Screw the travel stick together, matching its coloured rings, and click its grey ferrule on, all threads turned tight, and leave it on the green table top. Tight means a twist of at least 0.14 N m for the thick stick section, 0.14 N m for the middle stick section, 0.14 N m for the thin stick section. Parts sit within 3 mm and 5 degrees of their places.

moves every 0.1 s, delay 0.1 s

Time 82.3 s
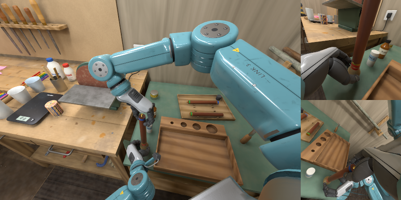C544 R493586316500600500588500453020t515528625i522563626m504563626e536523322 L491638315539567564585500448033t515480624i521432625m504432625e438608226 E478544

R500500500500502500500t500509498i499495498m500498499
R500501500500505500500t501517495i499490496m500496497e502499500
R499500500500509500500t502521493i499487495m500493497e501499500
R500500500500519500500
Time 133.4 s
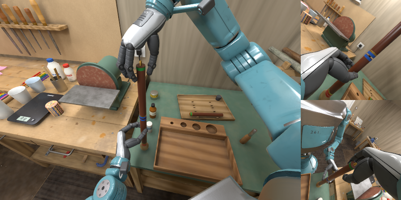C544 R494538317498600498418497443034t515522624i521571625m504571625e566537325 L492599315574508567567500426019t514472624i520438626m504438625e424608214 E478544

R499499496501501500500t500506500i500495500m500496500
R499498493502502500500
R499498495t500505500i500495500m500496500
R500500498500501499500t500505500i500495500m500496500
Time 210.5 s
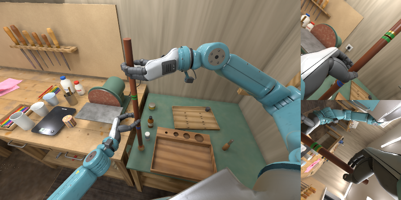C544 R486540333420515558442498419031t515524624i521570626m504570626e601559307 L484606332586509550550500414018t515471624i520438625m504438625e417604226 E478544

R499490500489506487500
R498484501483509481500
R497479502478511476500
R496478502473513473500
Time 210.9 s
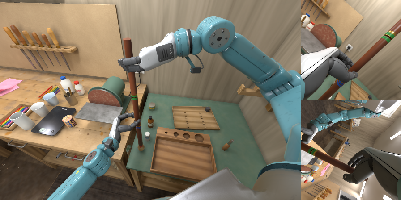C544 R486536333435548559431497427031t515524624i521570626m504570626e593546317 L484606332586509550550500414018t515471624i519438625m504438625e417604226 E478544

R496481502469515472500
R496485503467515473500
R496490504466515475500
R496494505467514477500e459471507
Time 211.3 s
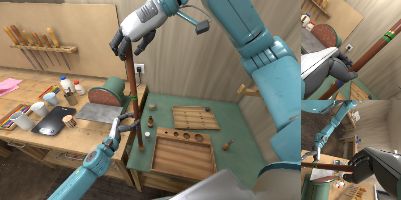C544 R486531333474590535416497445031t515524624i521570626m504570626e573529325 L484606332586509550550500414018t515471624i519438625m504438625e417604226 E478544

R497497505471512481500e469479503
R497498505476510486500e476486501
R499500504484507491500
R499500502491504495500
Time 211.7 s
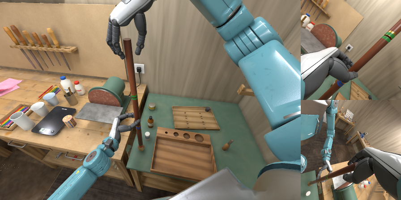C544 R486530333498600502409499459031t515524624i521570626m504570626e562523326 L484606332586509550550500414018t515471624i520438625m504438625e417604226 E478544

R500500501496502498500
hold
hold
hold
hold
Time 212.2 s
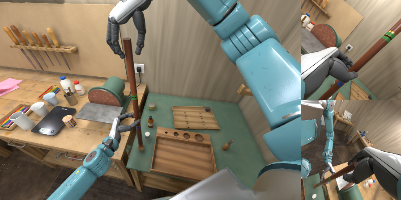C544 R486530333500600498408499461031t515524624i521570626m504570626e561522326 L484606332586509550550500414018t515471624i519438625m504438625e417604226 E478544

hold
R498500499501501500500t500503500i500495499m500496499
R496499497501502500500t500505500i500493499m500494499
R496499497501502500500t500505500m500495500
R498500499501502500500t500504500i500496500m500496500
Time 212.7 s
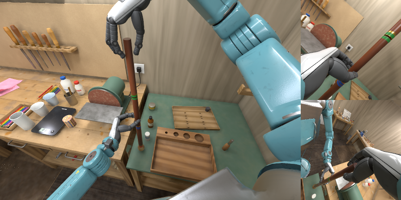C544 R485530332500600499407500462023t515527624i521565625m504566625e561522326 L484606332586509550550500414018t515471624i519438625m504438625e417604226 E478544

Rt500504500i501497500m500496500
R500500501500501500500t500499500i501496500m500495500
Ri500496500m500495500
R500500500500501500500i500496500m500495500
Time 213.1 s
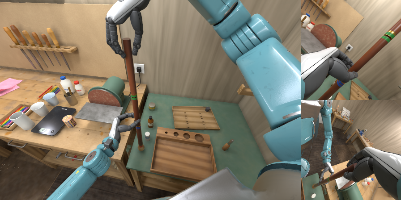C544 R484530332500600500407500464017t515528625i521560625m504560625e561522326 L484606332586509550550500414018t515471624i519438625m504438625e417604226 E478544

Ri500501500m500495500
R500500501500502500500t501503500i500499500m500500499
R500500501500505500500t501511497i499495498m500499498
R500500501500509500500t501518495i499490497m500496498
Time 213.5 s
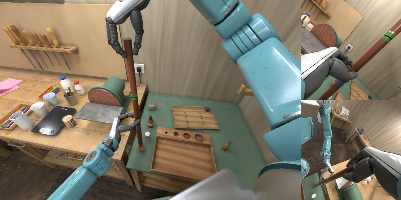C544 R484530332500600500406500466016t515527625i521560625m504558625e561522326 L484606332586509550550500414018t515471624i520438625m504438625e417604226 E478544

R500500501500518500500t501516496
R500500500500529500500t502514496m501495498
R500500500500541500500
R500500501500550500500
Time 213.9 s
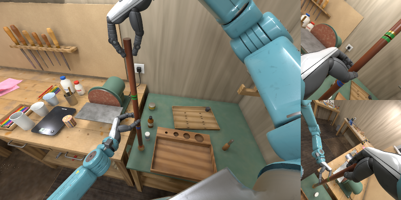C544 R484530332500600500400500499014t514530624i521559625m504558625e566521325 L484606332586509550550500414018t515471624i519438625m504438625e417604226 E478544

R499500501500554500500t502516495i499490496m500495498e508478493
R499500501500554500500t502518494i499488495m500494497
R499500501500554500500t503520494i499487495m500493497
R499500501500555501500e476472493
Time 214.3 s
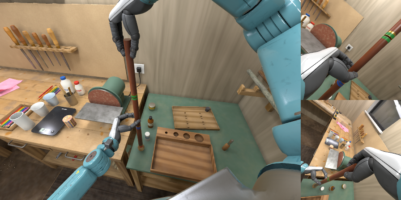C544 R484530333501600500435501576013t514530624i521559625m504558625e567510322 L484606332586509550550500414018t515471624i520438625m504438625e417604226 E478544

R499500500500555501500e472462486
R499500500500552500500e471453478
R500500501500540500500e476460478
R501500501500526500500e483473483
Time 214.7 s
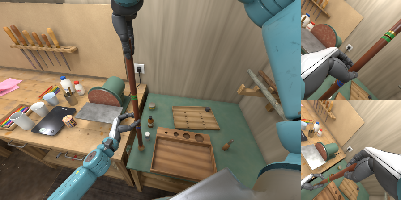C544 R484530333500600500501500600013t515530624i521559625m504558625e556494315 L484606332586509550550500414018t515471624i519438625m504438625e417604226 E478544

R501500501500519500500t502516495i499489496m501495498e486481486
R500500501500518500500t502513496i500491497m501496498e486484487
R499500500500518500500e485485486
R499500500500520500500m500495498e483484484
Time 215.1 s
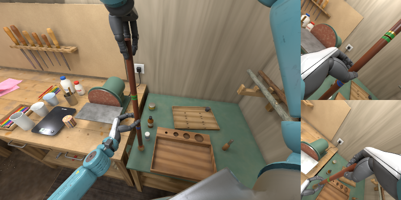C544 R484530333500600500529500596013t515530624i522559625m504558625e550486309 L484606332586509550550500414018t515471624i520438625m504438625e417604226 E478544

R501500500500533500500e471480477
R501500501500546500500e459487478
R500500500500552500500t502514496e454495480
R500500500500552499500t502517495i498489496m501494498e455503483
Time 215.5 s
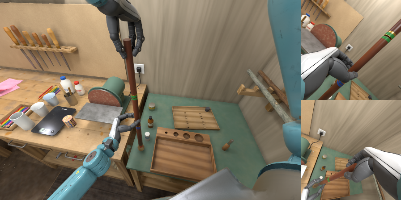C544 R485530333500600500578500562013t515530624i522559625m504558625e535481301 L484606332586509550550500414018t515471624i520438625m504438625e417604226 E478544

R500500500501543499500t503519494i498488495m501493497e462503483
R500500500501531500500i499487495e470501482
R500500500500516500500m500493497
R500500500500505500500
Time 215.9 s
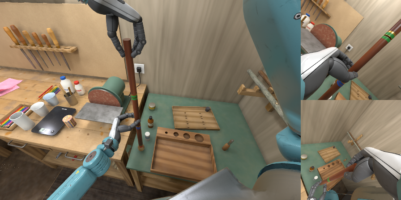C544 R485530333501600500598499519013t515530624i522558625m504558625e523482294 L484606332586509550550500414018t515471624i520438625m504438625e417604226 E478544

Rt502513496i499491497m500495498
hold
Rt501510498i499494498m500497499
R499500501500498500500t500504499i500498499m500499499
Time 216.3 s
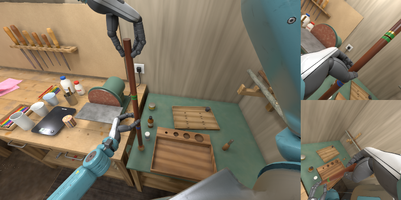C544 R485530333501600500598499519014t515530624i522559625m504558625e522482294 L484606332586509550550500414018t515471624i519438625m504438625e417604226 E478544

R500500501500497500500t500499500i500501500m500501500
R500500500500495500500i500501500m500501500
R500500500500491500500t500498500i500501500m500502500e508497504
R500500501499482500500t500498500i500502500m500502500e517497509
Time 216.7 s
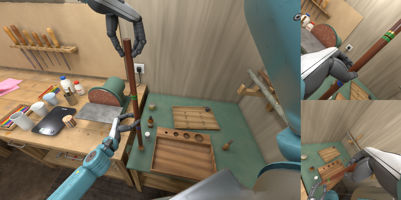C544 R485530333501600500596499527017t515528624i522561625m504560625e524481295 L484606332586509550550500414018t515471624i519438625m504438625e417604226 E478544

R500500501499473501500t500495500i500507500m500507500
R500500501499462501500t500494500i500509500m500510500
R500500500500452501500t500497500i499507500
R500500500500448500500
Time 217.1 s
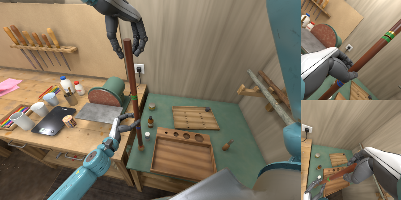C544 R485530333501600499576500565030t515523624i522568625m504568625e533479296 L484607332586509550550500414018t515471624i519438625m504438625e417604226 E478544

R500500500499447500500e548498508
R499500501499447500500
R499500500499448501500
R499500500499448500500e547518518
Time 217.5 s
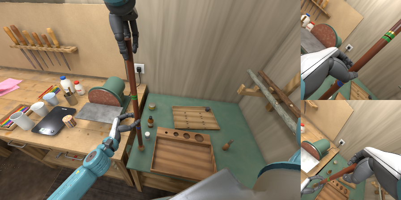C544 R484530333501600499498501600032t515523624i521570625m504570625e558479302 L484606332586509550550500414018t515471624i519438625m504438625e417604226 E478544

R500500500499447500500
R500500500499447500500
R501501500499448500500e530533519
R500501500500448500500
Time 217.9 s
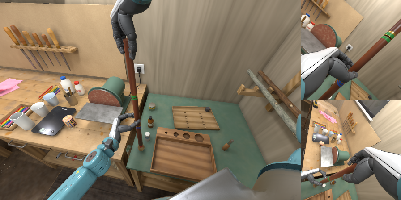C544 R484530333501600499435501576032t515523624i521570625m504570625e571488309 L484606332586509550550500414018t515471624i519438625m504438625e417604226 E478544

R500500500500447500500
R500501501499447500500e496530519
R500501501499447500500
R500501500500446500500
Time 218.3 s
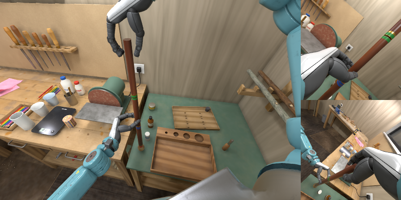C544 R485530332501600500400501500032t515523624i521570625m504570625e573504318 L484606332586509550550500414018t515471624i520438625m504438625e417604226 E478544

R500501500500448500500e468515513
R500501500500457500500
R500500500500469501500
R500500500500483500500
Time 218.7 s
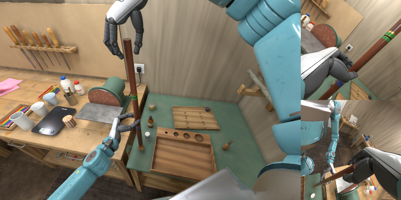C544 R485530332501600500417501445032t515523624i521570625m504570625e563508322 L484606332586509550550500414018t515471624i519438625m504438625e417604226 E478544

hold
hold
hold
hold
R500500501500502500500t500506500i500495500m500495500
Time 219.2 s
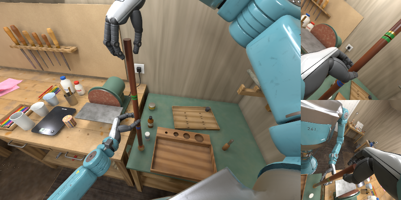C544 R485530332501600500422501437032t515523624i521570625m504570625e559509323 L484606332586509550550500414018t515471624i519438625m504438625e417604226 E478544

hold
R501500501500502500500t500505500i500495500m500495500
Rt500504500i500495500m500495500
R500500500500501500500t500504500i500495500m500495500
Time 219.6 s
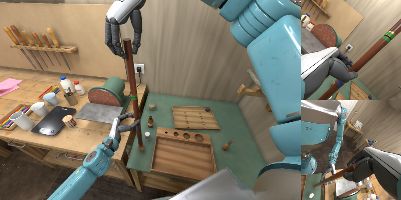C544 R485529332501600500421501439020t515529624i521564626m504564625e560509323 L484606332586509550550500414018t515471624i519438625m504438625e417604226 E478544

R500500500500501500500t500504500i500494500m500495500
R500500501500501500500t500499500i500494500m500495500
R500500501500502500500t501502499i500498499m500499499
R500501501500505500500t501511497i499495498m500498499
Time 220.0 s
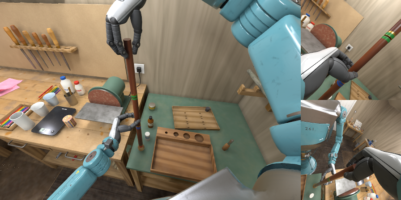C544 R485529332501600500419501441016t515528625i521559626m504559625e561509323 L484606332586509550550500414018t515471624i519438625m504438625e417604226 E478544

R500501500500509500500t502520494i499491496m500497498
R499500500500519500500t503523492i499487495m501494497
R499500501500529500500t503521493e524491493
R500500501501540500500i499487495m501493497
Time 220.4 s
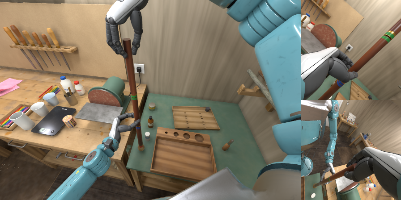C544 R485530332501600500407501464013t514532624i521559625m504560625e567507321 L484606332586509550550500414018t515471624i519438625m504438625e417604226 E478544

R500500500501548500500
R500500500500552500500e522476482
R499500501500552501500
R499500501500552501500
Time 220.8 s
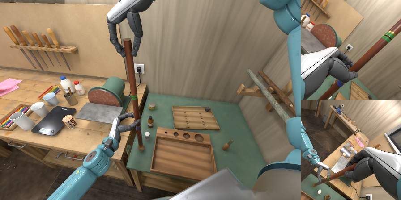C544 R485530333501600500407501536013t514531624i521559625m504560625e576498314 L484606332586509550550500414018t515471624i519438625m504438625e417604226 E478544

R499500501500553500500e489466480
R499500501500553500500
R499500501500553500500e469467479
R499500501500553500500
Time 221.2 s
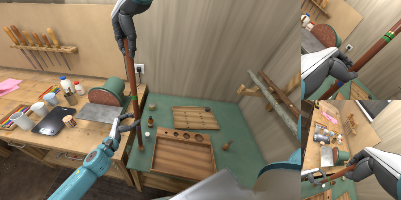C544 R485530333501600499449501586013t514531624i521559625m504560625e571488308 L484606332586509550550500414018t515471624i519438625m504438625e417604226 E478544

R500500502501553500500e455475480
R500500501501553500500
R500500501501553500500
R500500501500552500500e451497487
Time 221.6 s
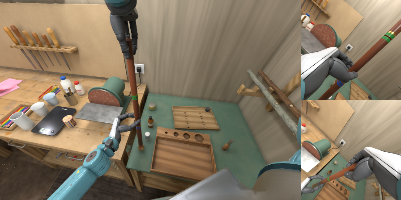C544 R485530333501600499534500594013t514531624i521559625m504560625e548477299 L484606332586509550550500414018t515471624i519438625m504438625e417604226 E478544

R500500501500552500500t505521493
R501500500501552500500
R501500500501550500500
R501500500500541499500e467513498
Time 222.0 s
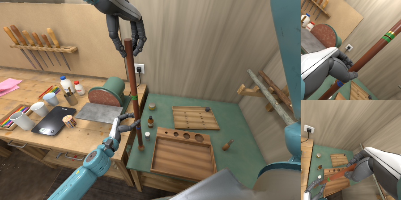C544 R485530333500600500589500545013t515531624i521559625m504560625e530480297 L484606332586509550550500414018t515471624i519438625m504438625e417604226 E478544

R500500500500530499500e472506490
R500500500500516500500
hold
R501500501500501500500
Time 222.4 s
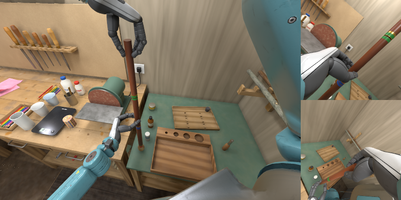C544 R485530333500600499598500518013t515531624i521559625m504560625e523482294 L484606332586509550550500414018t515471624i519438625m504438625e417604226 E478544

hold
hold
R499500500500498500500t502516495i499490496m500495498
R500500500500496500500t501505499i500497499m500498500
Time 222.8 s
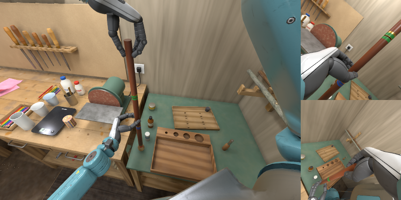C544 R485530333500600499598500518013t515531624i521560625m504560625e523482294 L484606332586509550550500414018t515471624i519438625m504438625e417604226 E478544

R500500501500494500500t500499500i500501500m500501500
R500500501500491500500t500499500i500501500m500501500e507498503
R499500501500483500500t500498500i500501500m500502500e516498508
R499500501500473500500t500498500i500502500m500503500
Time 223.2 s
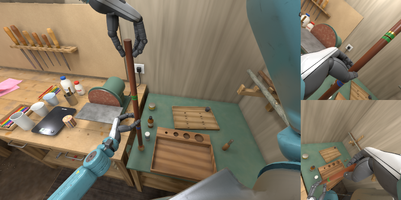C544 R485530333501600500594500533018t515529624i521562625m504562625e527481296 L484606332586509550550500414018t515471624i519438625m504438625e417604226 E478544

R500500501500461500500t500495500i500507500m500506500
R499499500500452501500t500494500i500508500m500508500
R499499499500448501500t500496500
R499500500500448500500e548497507
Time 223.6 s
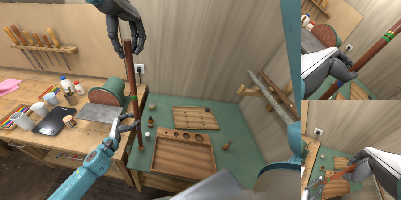C544 R485530333500600500562500578030t515524624i521569625m504568625e537477297 L484607332586509550550500414018t515471624i519438625m504438625e417604226 E478544

R499500500499448500500
R499500500499447500500
R500500500499447500500e549518518
R501501500499448500500
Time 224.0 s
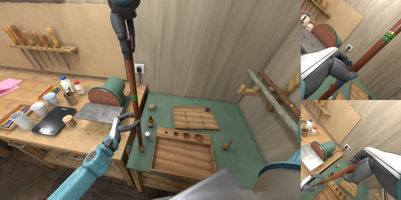C544 R484529333501600500479500598032t515523624i521570626m504570625e563481304 L484606332586509550550500414018t515471624i519438625m504438625e417604226 E478544

R500501500499448500500
R500501500499447501500e530533519
R500500500499447501500
R500500500500447500500
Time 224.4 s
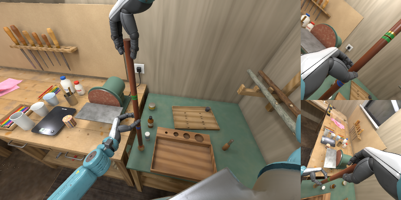C544 R484529332500600499422501563032t515523624i521570626m504570625e574491310 L484606332586509550550500414018t515471624i519438625m504438625e417604226 E478544

R500501501500447500500
R500501501500447500500e486525518
R500501500500447500500
R500500500500448500500
